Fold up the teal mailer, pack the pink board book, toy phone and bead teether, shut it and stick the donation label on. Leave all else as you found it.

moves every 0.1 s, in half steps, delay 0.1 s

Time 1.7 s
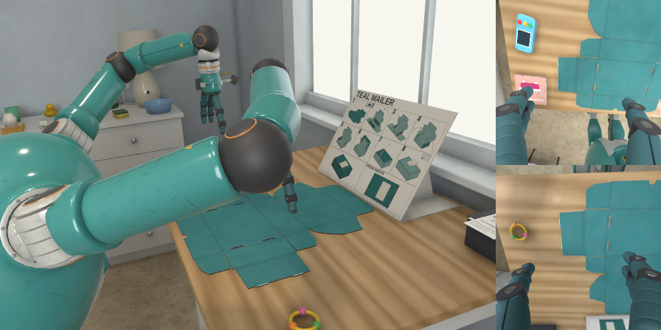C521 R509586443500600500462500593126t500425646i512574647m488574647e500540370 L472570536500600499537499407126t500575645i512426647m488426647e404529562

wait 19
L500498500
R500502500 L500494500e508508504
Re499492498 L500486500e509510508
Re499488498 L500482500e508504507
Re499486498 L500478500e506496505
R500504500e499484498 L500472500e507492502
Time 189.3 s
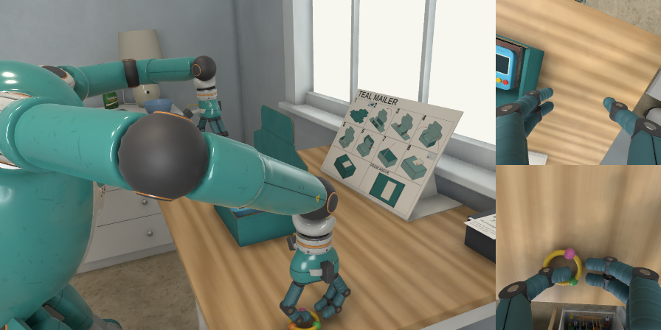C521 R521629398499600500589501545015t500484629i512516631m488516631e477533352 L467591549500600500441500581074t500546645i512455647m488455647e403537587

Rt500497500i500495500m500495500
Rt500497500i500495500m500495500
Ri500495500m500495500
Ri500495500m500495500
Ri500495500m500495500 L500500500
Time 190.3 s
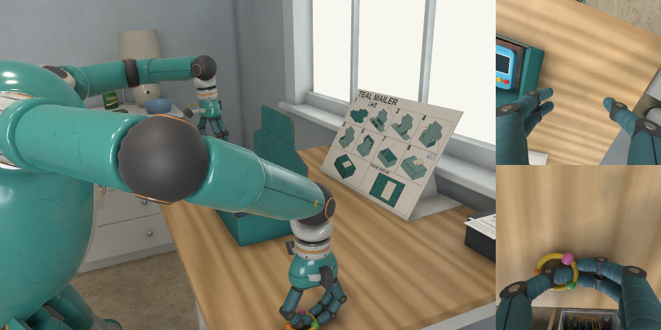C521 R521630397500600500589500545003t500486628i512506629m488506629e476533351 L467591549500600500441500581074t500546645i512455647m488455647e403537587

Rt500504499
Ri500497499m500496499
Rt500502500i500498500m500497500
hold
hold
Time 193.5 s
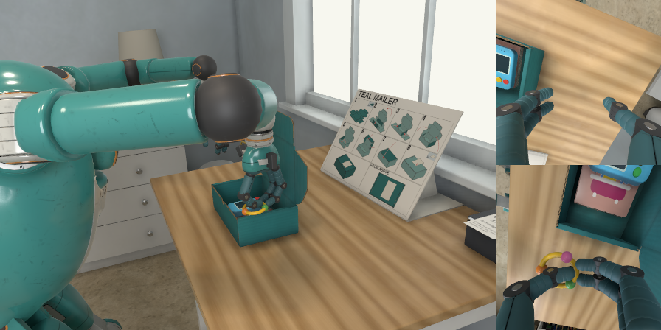C521 R502601460500600500577500564000t500487630i512505630m488505630e492528387 L467591549500600500441500581074t500546645i512455647m488455647e403537587

R490506617502490499500
R491508609502490499500
R493504568
hold
hold
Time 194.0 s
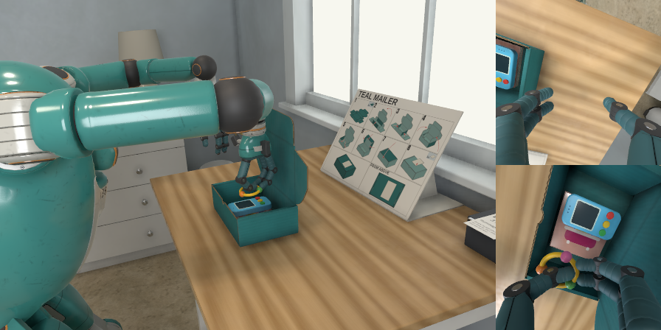C521 R499603488500600499572501570000t500487630i512505630m488505630e493533414 L467591550500600500441500581074t500546645i512455647m488455647e403537587

hold
R500502500
hold
R500502500
R500502500
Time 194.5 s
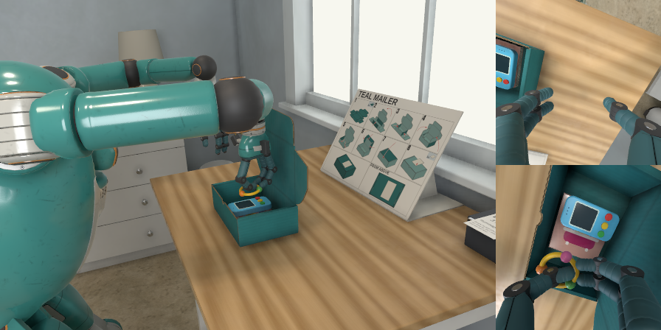C521 R499603488500600500572500570000t500487630i512505630m488505630e493533414 L467591549500600500441500581074t500546645i512455647m488455647e403537587

hold
hold
hold
R500528500e498508504
R500554500t500506496e498522507
R500566500e499534508
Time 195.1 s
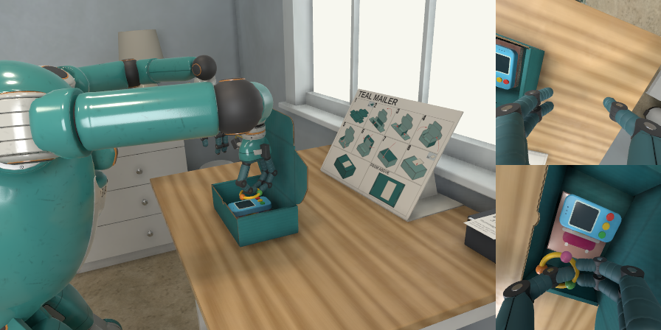C521 R499605488500600500572500570000t500487630i512505630m488505630e493534414 L467591549500600500441500581074t500546645i512455647m488455647e403537587

R500566500e498538507
R501558502e498532507
R501548502
R499542498
R502530499
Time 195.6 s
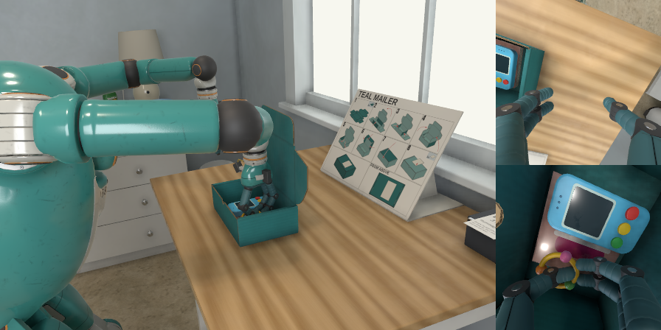C521 R499623488500600500572500570000t500488629i512505630m488505630e492542416 L467591549500600500441500581074t500546645i512455647m488455647e403537587

R500518500
hold
hold
hold
hold
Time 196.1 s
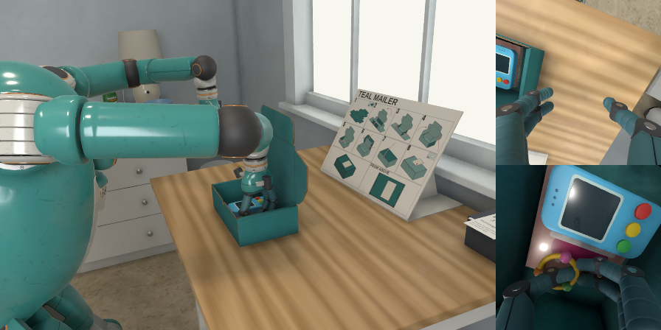C521 R499626488500600500572500570000t500488629i512505630m488505631e492545417 L467591549500600500441500581074t500546645i512455647m488455647e403537587

hold
R502498499
hold
hold
hold
